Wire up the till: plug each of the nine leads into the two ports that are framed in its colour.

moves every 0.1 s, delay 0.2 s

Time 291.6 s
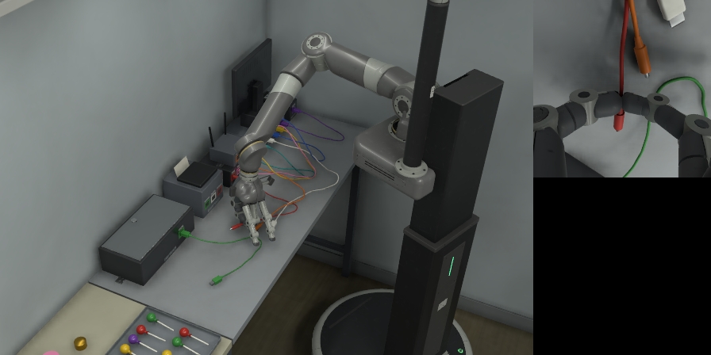C537 R484878687493599487555493417000t500488658i530616664m500508661r470617664e544758762

R500499501
R500494503499503502500i500497502r500498501
R500488507498508505500r500499501
R500480513497514508500r500499501
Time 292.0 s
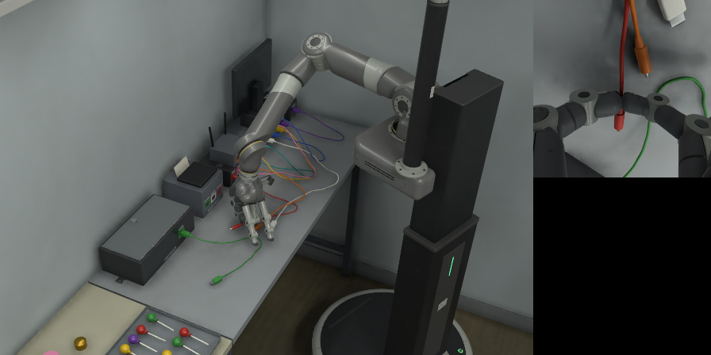C537 R484877688492599487554493416000t500488658i530609669m500508661r470612667e544758762

R499475519497520509500e529493523
R499477525499527509500t500504498i500497501m500493496r500501499e529495522
R497483529500532507500i500495502m500492495r500500499e522498515
R495494530501535503500t500505497i500493504m500491495r500498501e510501507
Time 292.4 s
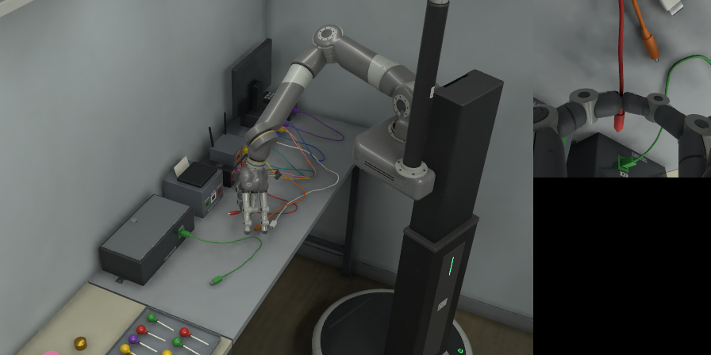C537 R483868694477597487532495405000t500488658i530607670m500508661r470611668e553755769

R495505530502535498500i500493504r500493504e499506500
R495512529502531495500t500506497i500494504m500490494r500492505e493509496
R496516524501526493500i500495502r500492505e491512495
R496515517500518493500r500493504
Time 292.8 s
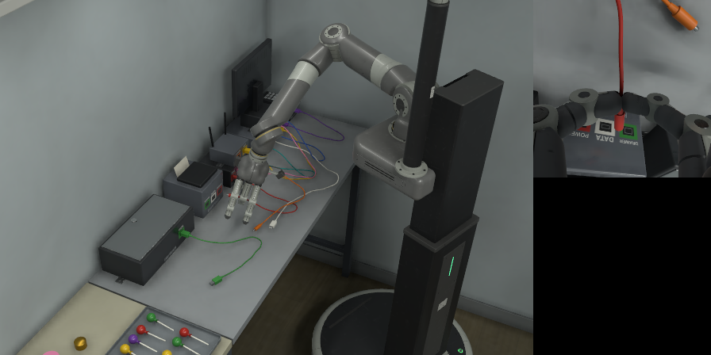C537 R481867708473596503481498402000t500488658i530599674m500508661r470607670e558756773

R497512510500511495500i500498501
R499506505500505498500t500505497m500491495
Rt500503498i500501500m500493496r500499500
R501500500500500500500i500505498m500494496r500502498
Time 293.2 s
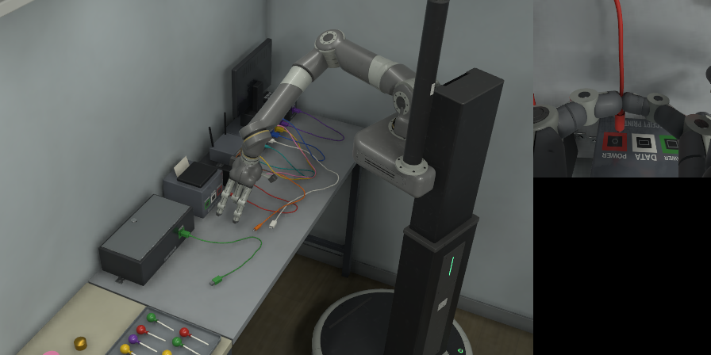C537 R480873715483598508458500409000t500488658i530596676m500508661r470599675e555760771

Ri500507496r500505497
Ri500508496r500506497
Ri500506496r500505497
Ri500504497r500504498
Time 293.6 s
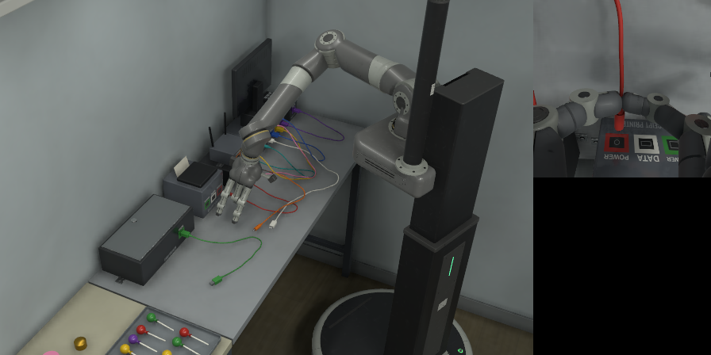C537 R480873715483598508457500410000t500488658i530601674m500508661r470602673e555760771

Ri500503498
R499499501r500502499
R497499502
R493499504499501499500
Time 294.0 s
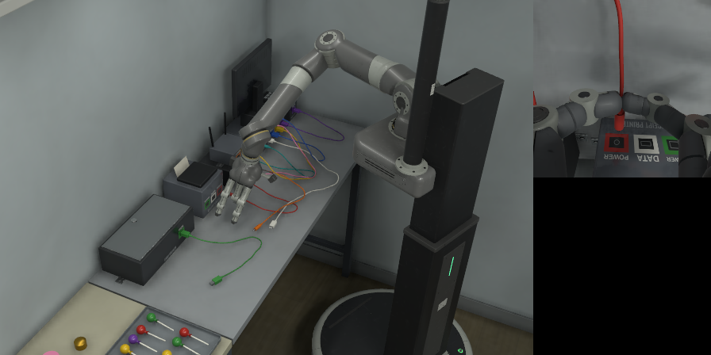C537 R480873715483598508457500410000t500488658i530606670m500508661r470607670e555760771

R490499505499501498500e498505499
R490499505499501498500e498505499
R492498503
R495498502500500499500
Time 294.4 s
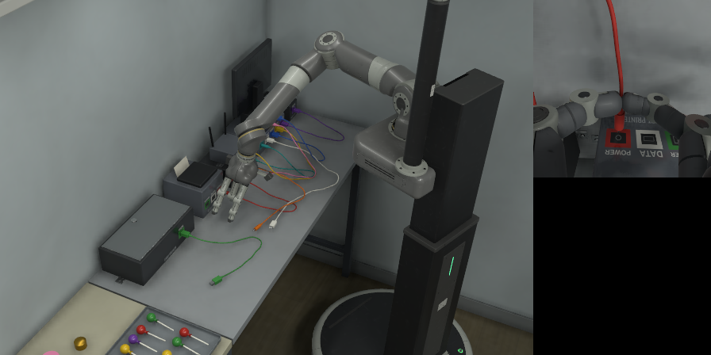C537 R477873717485599507457500410000t500488658i530607670m500508661r470607670e554761771

hold
hold
hold
hold
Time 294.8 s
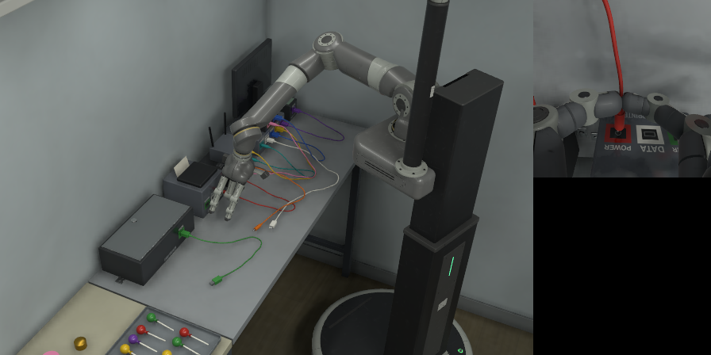C537 R475872718486599507456500410000t500488658i530607670m500508661r470607670e553761770

hold
R500500501
R499501501499501500500
R498501502
R497500502
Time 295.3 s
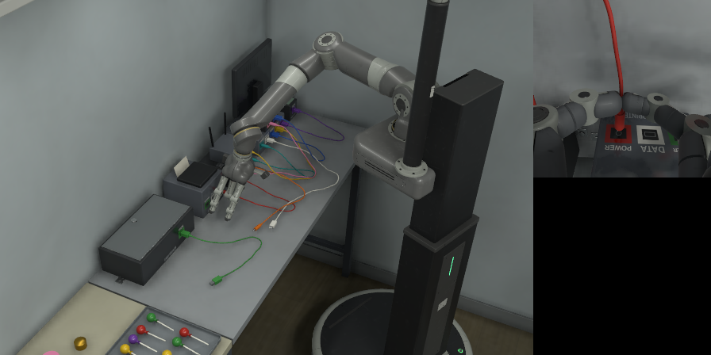C537 R475872718486599507456500410000t500488658i530607670m500508661r470607670e553761770

R496500502
R496500502
R496500502
hold
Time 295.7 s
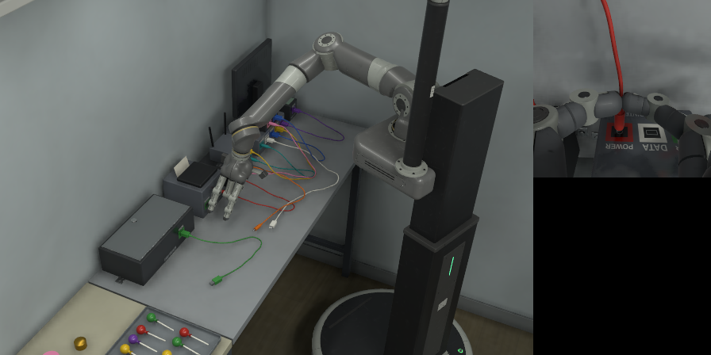C537 R474873718486599506456499410000t500488658i530607670m500508661r470607670e553762770

Rt500504498i500498501m500493496r500498501
Ri500495503m500492496r500496502
Rt500505497i500492504m500491495r500494503
Ri500492504r500493504
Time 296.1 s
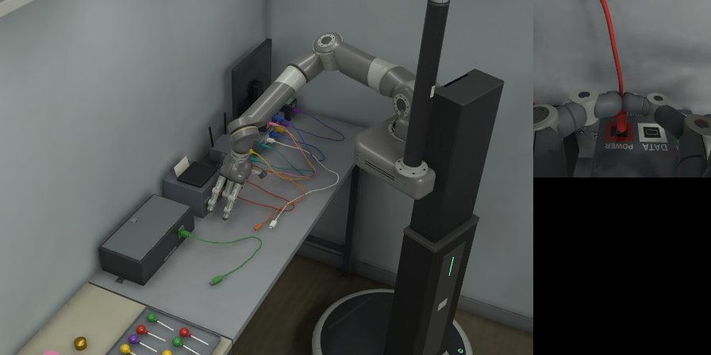C537 R473873719486599506456499410000t500488658i530606670m500508661r470606671e553762770

Rt500506497i500494503m500490494r500493503
Ri500496502r500494503
Ri500497502
hold
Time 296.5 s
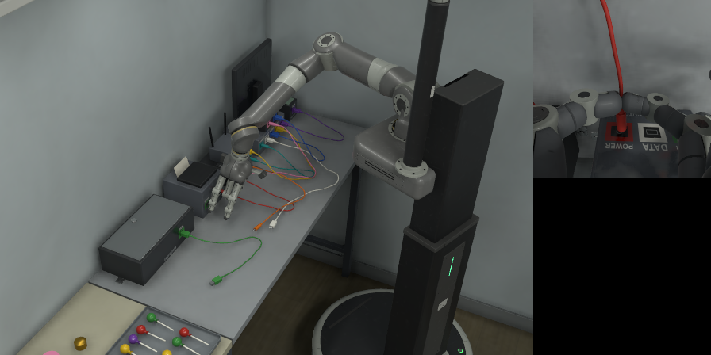C537 R474873719486599506456499410000t500488658i530598675m500508661r470597675e553762770

Ri500498501
R499499501r500499500
R501499500
R502500499
R503500499
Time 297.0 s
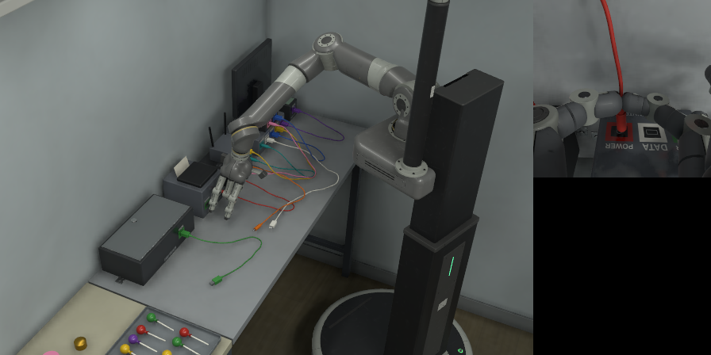C537 R474873718486599506456499410000t500488658i530594676m500508661r470595676e553762770

R503500499t500504497m500492495
R501500499t500503498i500503498m500494496r500504499
Ri500507496r500507497
Ri500509496r500508496
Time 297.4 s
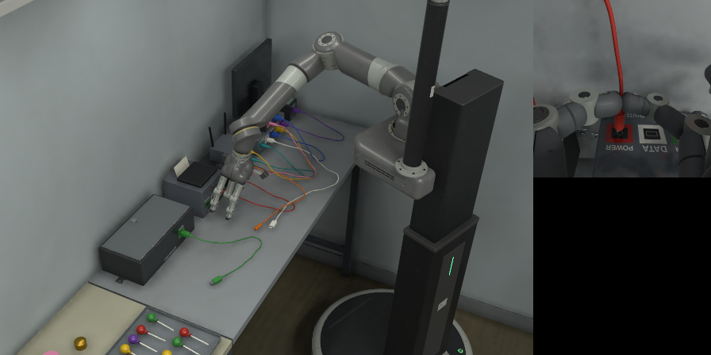C537 R475873718486599506455499410000t500488658i530594676m500508661r470595676e553762770

Ri500508496r500507496
Ri500506497r500506497
R501500500500499499500r500504498
R501499500
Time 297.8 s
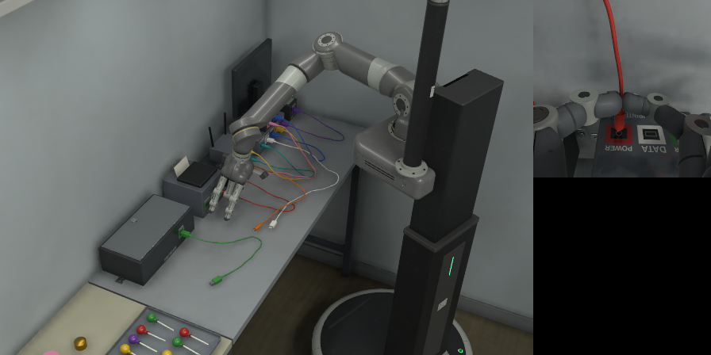C537 R475873718486599506456499410000t500488658i530604672m500508661r470604672e553762770

R499499502500500499500
R498499502499500499500
R497500502i500501499r500501499
R496500502
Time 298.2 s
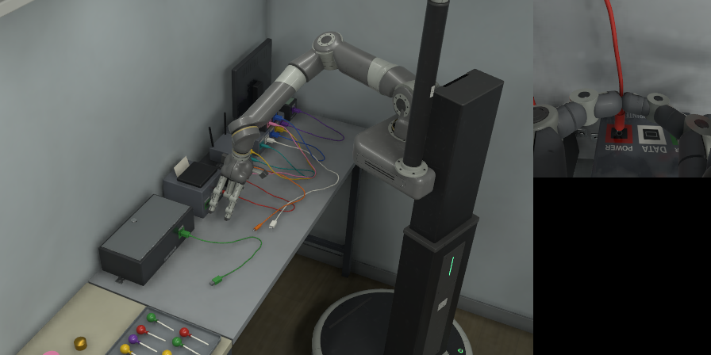C537 R474873718487599506456500410000t500488658i530606670m500508661r470606671e553761770

hold
R497499501
Rt500504498i500498501m500493496r500498501
R498500502i500496503m500492496r500496503
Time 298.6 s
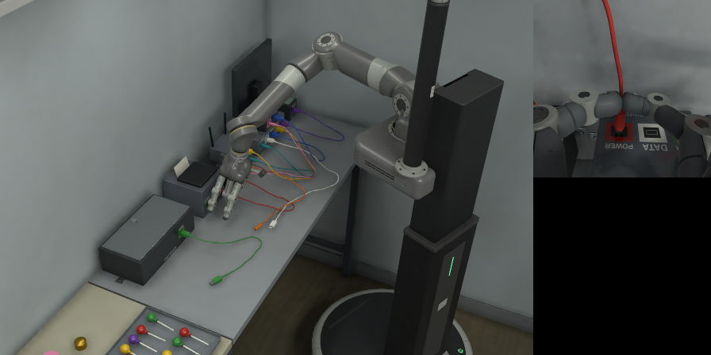C537 R473873719488599505456499410000t500488658i530607670m500508661r470607670e553762769

Rt500505497i500494504m500491495r500493504
Ri500493504r500492504
Ri500494503
R497500501500499500500i500495502r500495502
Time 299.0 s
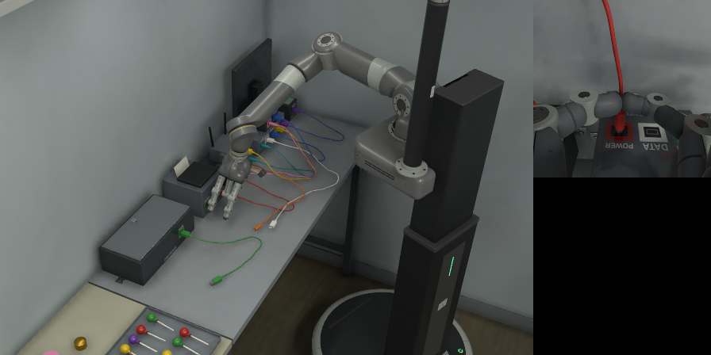C537 R473873719488599505456499410000t500488658i530602673m500508661r470602673e553762769

R496500502500498500500t500504498i500496502m500492496
R494499503501497500500i500499500m500493496r500499500
R492498504i500502499r500502499
R492498505500499501500i500504498r500505498
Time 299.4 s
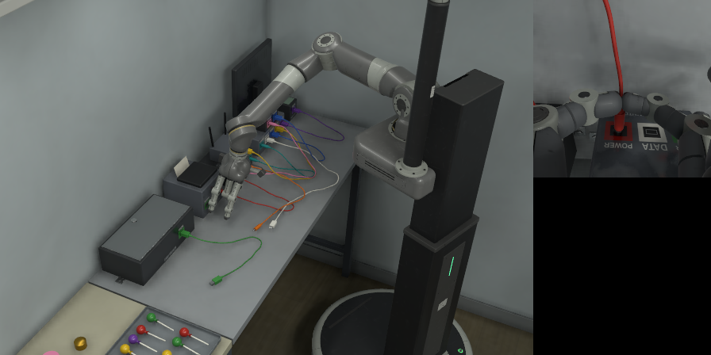C537 R473873719488599505458500409000t500488658i530596675m500508661r470596675e552762769

R492499505t500503499i500506497m500494497r500507497
Ri500507497r500507497
Ri500506497r500506497
Rt500503498i500504498
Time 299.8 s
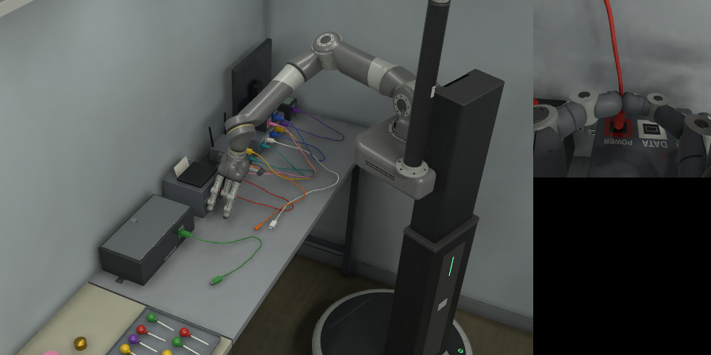C537 R472872720488599505460500409000t500488658i530601673m500508661r470602673e552761769

Ri500502498
Ri500502499r500502499
R495500503
R496501502e501504502
R497501502498500501500
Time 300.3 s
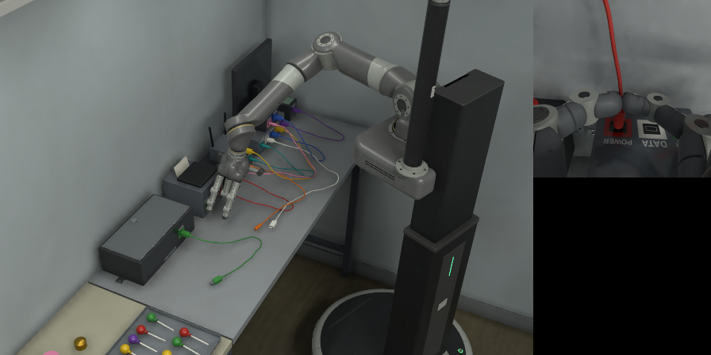C537 R472872719488599505460500409000t500488658i530607670m500508661r470607670e552761769

R497501502497500501500
R496499502500500501500
R496498502504500499500
R494498502504500499500
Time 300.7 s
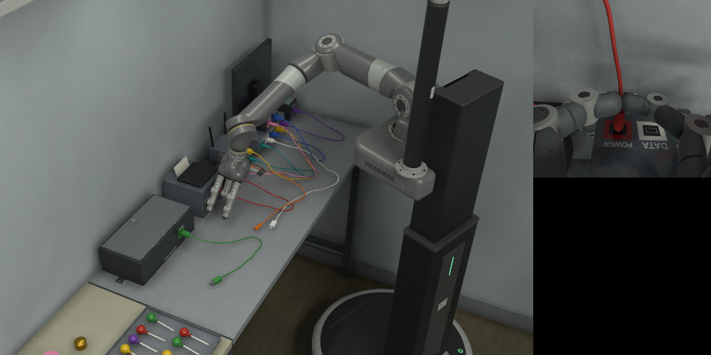C537 R472873719487599503459497409000t500488658i530608670m500508661r470608670e554763770

R493499504502500499500
R492499506500500500500
R491499507499500502500
R492499506499500502500
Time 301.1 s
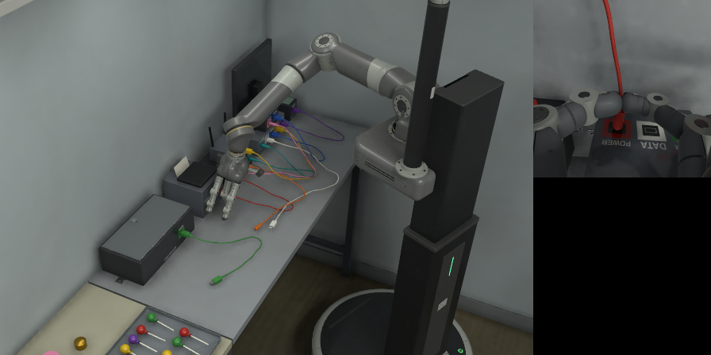C537 R472873719489599506460502408000t500488658i530608670m500508661r470608670e551762768

hold
hold
R497499502
R500499500
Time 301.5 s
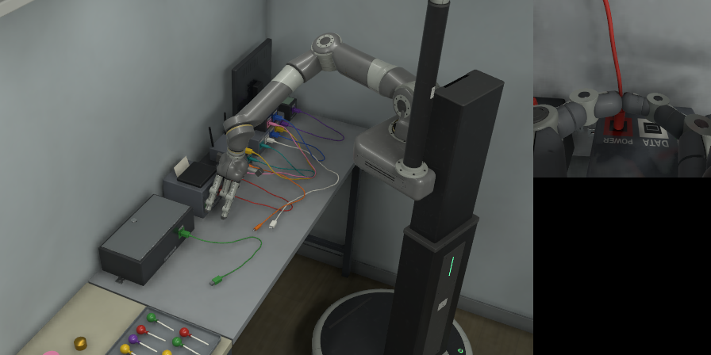C537 R471873720488599505460500409000t500488658i530608670m500508661r470608670e552762769

R500500500
Ri500500499
Rt500501499i500505497m500498498r500504497
R499500500t500497499i500512491m500503498r500512492
Rt500495500i500515489m500507499r500515489
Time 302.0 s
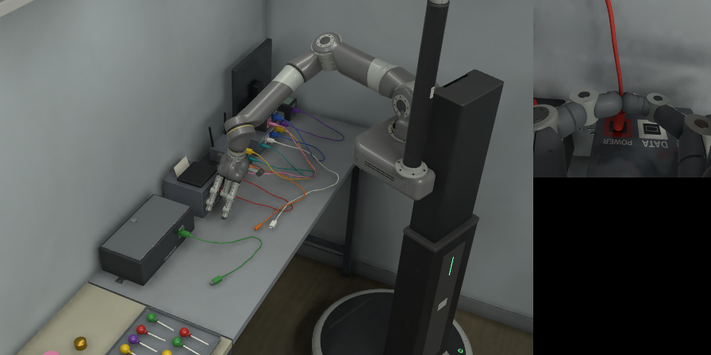C537 R471873720487599505460500409000t500488658i530607670m500508661r470608670e552762769

Rt500495500i500512490m500507500r500512490
Rm500505500
hold
Ri500501499
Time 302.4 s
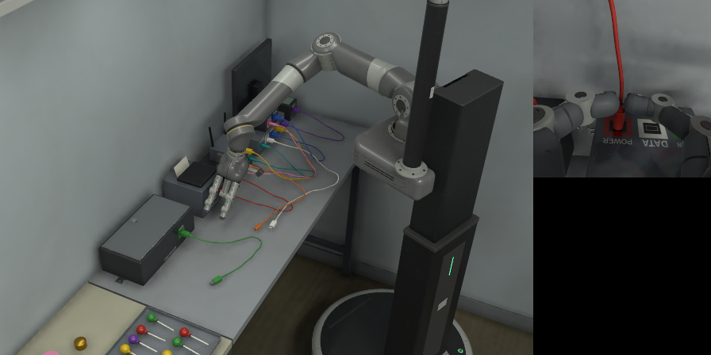C537 R471873720487599505460500409006t500484658i530622659m500513660r470622660e552762769

hold
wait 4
R501499501
hold
R500500500
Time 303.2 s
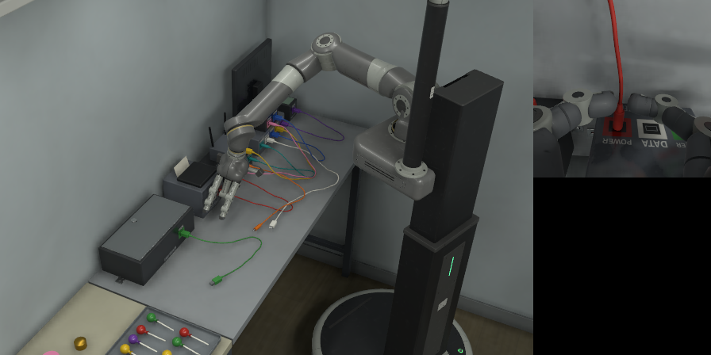C537 R471873720487599505460500408010t500483658i530625657m500516660r470624657e552762769

hold
hold
hold
R501497500
R502493499t500496500m500504500
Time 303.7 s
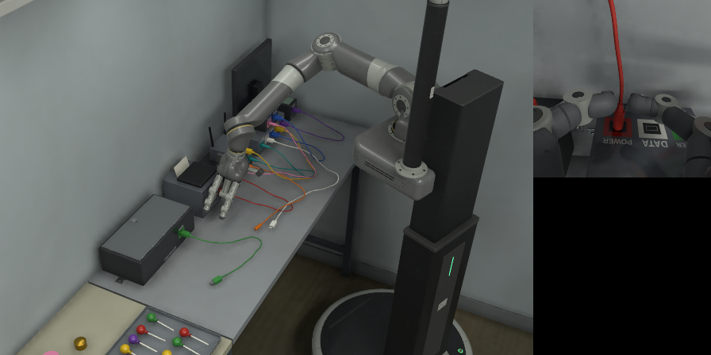C537 R471873720487599505460500408010t500483658i530625657m500516660r470624657e552762769

R505487497500498500500t500493500m500507500e504495503
R509483494500495500500t500493500
R514483490499489500500
R519487486499481500500
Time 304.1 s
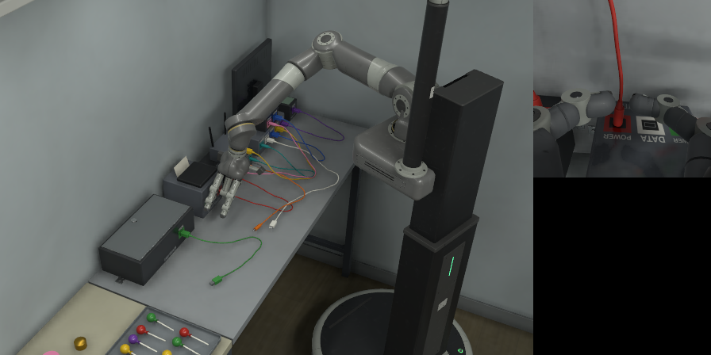C537 R472870719487599505461500408016t500480658i530625657m500519660r470624657e553760770

R522492482499472500500e510489506
R523497479498467500500e510494506
R523499478498465500500e507494504
R523500478498464499500e505493503
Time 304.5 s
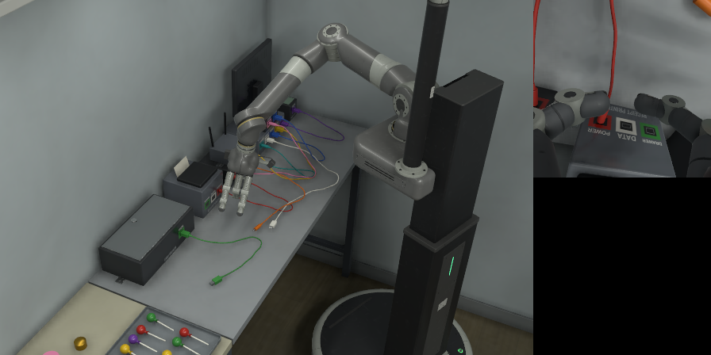C537 R480864713486599500488499401024t500475658i530625657m500522660r470624657e557754772

R522500477498464499500e501494500
R522502478498465499500e498495498
R521505479498467498500e495497496
R519508482498470498500e493501495
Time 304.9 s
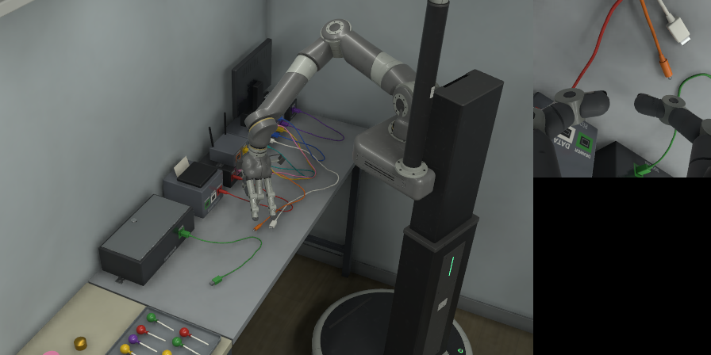C537 R490864703489599491542496409024t500475658i530625657m500522660r470624657e559752773

R513508486499478499500e494503497
R508507491499487499500
R504505496500494499500
R501502500
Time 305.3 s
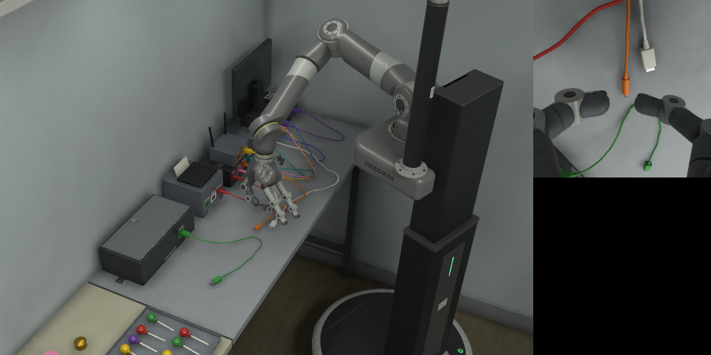C537 R498867695496599485576493436024t500475658i530625657m500522660r470624657e556751771

hold
hold
R501505500t500505500m500496500
R501511501t500506500m500495500e502510502
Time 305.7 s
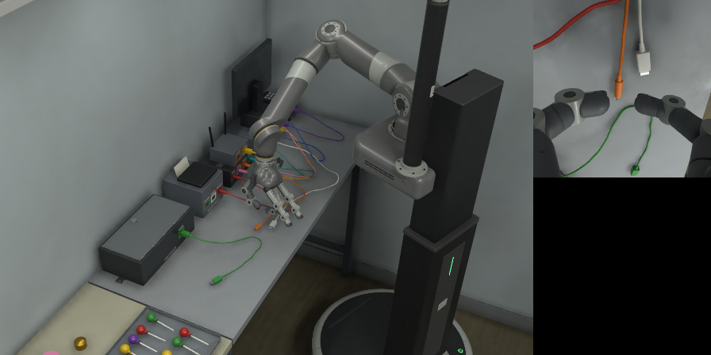C537 R499868694498599485580493440024t500475658i530625657m500522660r470624657e555752771

R502518502499501501500m500495500
R503522502499502501500t500500499m500499499r500500501
R502521501t500501499i500496504m500496498r500497503
R500518500t500498500i500500501m500499500r500500501
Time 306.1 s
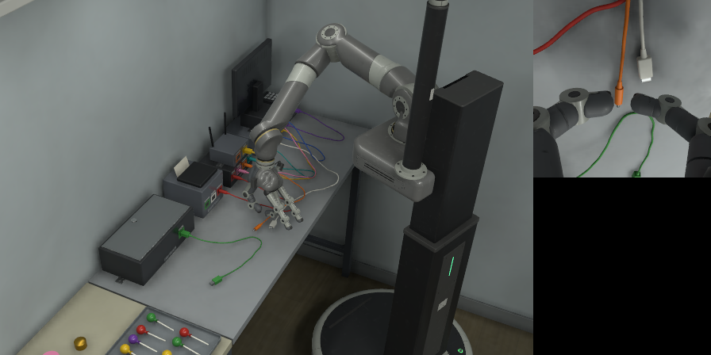C537 R499873694497599484579493439015t500480658i530625657m500518660r470624657e556756771

R500514500t500501500i500498502m500497500r500498501
R500510501t500502500i500501499m500500501r500501499
R500507500t500502500i500501499m500499500
R501505500t500503499i500499500m500497499r500501499e499506499
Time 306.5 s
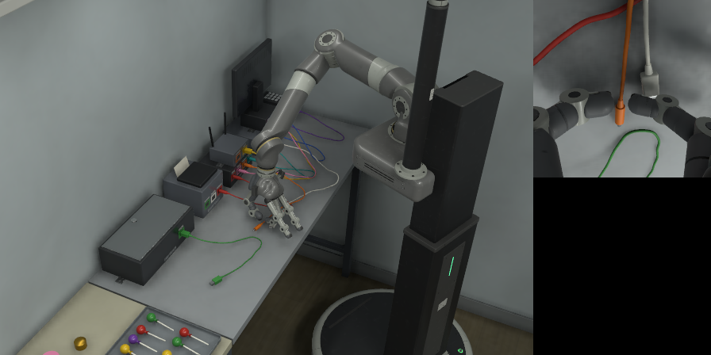C537 R500881694497599484579493439013t500480657i530623658m500516659r470624658e555760771

R501505500t500504498i500495504m500495499r500496503e499505501
Ri500492506m500497500r500492506e500504500
R500503501501500500500t500503499i500494505m500498501r500493505
Rt500503499i500496503m500498501r500496503
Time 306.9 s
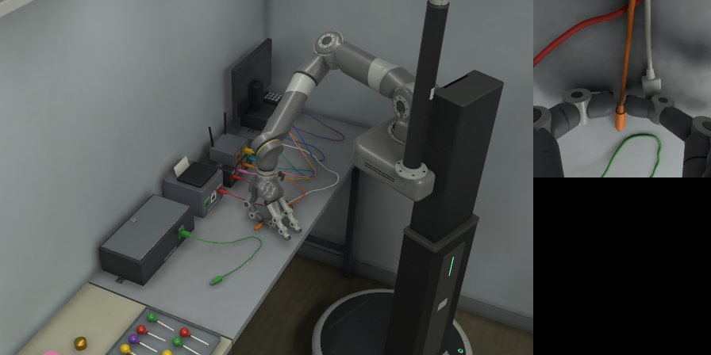C537 R500882694497599484579493439005t500483657i530618663m500511656r470618663e554762771

Ri500497502r500499500
Rt500503500m500499502r500501499
Rt500503500i500496503m500499502
R500499501m500498501r500503498
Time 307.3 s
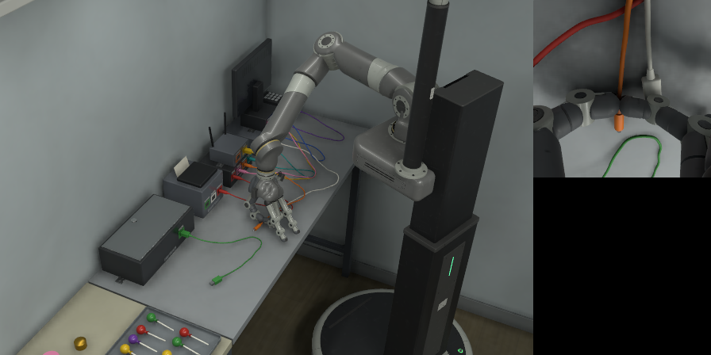C537 R500883694497599484578492438000t500486656i530612668m500507655r470607671e554762771

R500495500t500504499
R500490500m500497500
R501487500
R501489500t500502499m500499501r500504497
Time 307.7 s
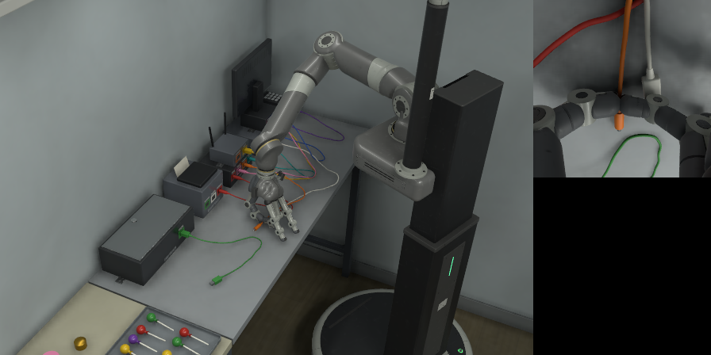C537 R500882694497599484578493438000t500486657i530609669m500507657r470604673e554761771

Ri500503498m500500501r500507496
Ri500504497r500508494
Rt500502499i500505496r500508494
Rm500499500r500502498
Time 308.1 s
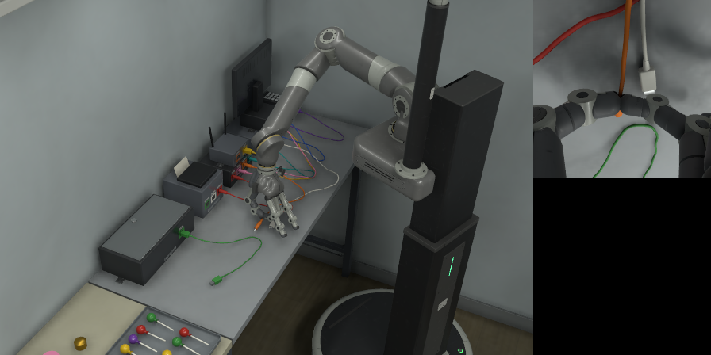C537 R500878695497599485579493438000t500487658i530609670m500507658r470605672e555758771

Rr500497501
Ri500505496r500496502
R500497500r500497502
R500493500t500502499
